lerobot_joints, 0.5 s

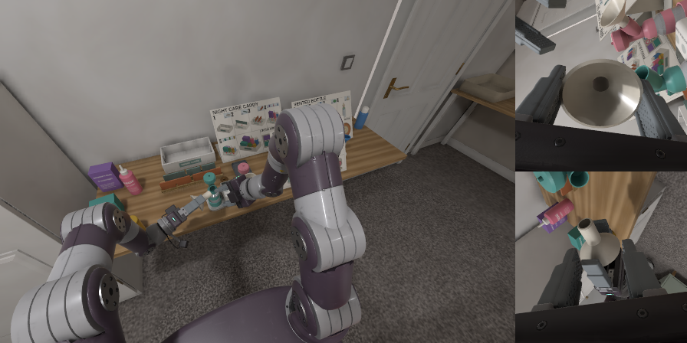R joints 4 23 7 131 113 41 133, 471 -83 243, 53 57 -63, -65 -19 -73, 45. L joints 2 48 41 78 -69 -91 69, 518 -2 197, 38 -92 9, 54 14 -83, 75. Torso joints 757. Base. Camera 18 -30 815, 65 -27 -71, -38 -93 0
{"right_j1.pos": 4.3, "right_j2.pos": 22.6, "right_j3.pos": 7.1, "right_j4.pos": 131.3, "right_j5.pos": 113.0, "right_j6.pos": 41.4, "right_j7.pos": 132.9, "right_grip.pos": 48, "left_j1.pos": 2.2, "left_j2.pos": 47.8, "left_j3.pos": 41.3, "left_j4.pos": 77.9, "left_j5.pos": -69.1, "left_j6.pos": -90.7, "left_j7.pos": 68.6, "left_grip.pos": 79, "t1.pos": 757.1, "forward.pos": 0.0, "left.pos": 0.0, "turn_left.pos": 0.0}

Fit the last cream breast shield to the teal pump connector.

{"right_j1.pos": 16.2, "right_j2.pos": 11.3, "right_j3.pos": 10.7, "right_j4.pos": 133.8, "right_j5.pos": 108.0, "right_j6.pos": 38.7, "right_j7.pos": 88.4, "right_grip.pos": 48, "left_j1.pos": -24.5, "left_j2.pos": 32.4, "left_j3.pos": 51.6, "left_j4.pos": 92.6, "left_j5.pos": -0.3, "left_j6.pos": -86.1, "left_j7.pos": 25.6, "left_grip.pos": 69, "t1.pos": 757.1, "forward.pos": 0.0, "left.pos": 0.1, "turn_left.pos": 0.0}
